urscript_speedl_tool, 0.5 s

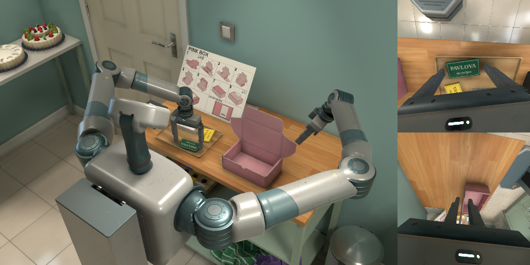R 349 1090 1237, -38 88 28, -61 -1 -79, 26. L -113 1272 1446, 0 100 0, -89 0 45, 121. Base. Camera 1301, -3 64 77, 100 5 0

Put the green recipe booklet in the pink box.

speedl(in_tool([0.000, 0.000, 0.000, 0.00, 0.00, 0.00]), a=5) # right
rq_move(203) # right
speedl(in_tool([-0.001, 0.000, 0.005, 0.00, 0.00, 0.00]), a=5) # left
rq_move(13) # left
set_base([0.000, 0.000, 0.000])
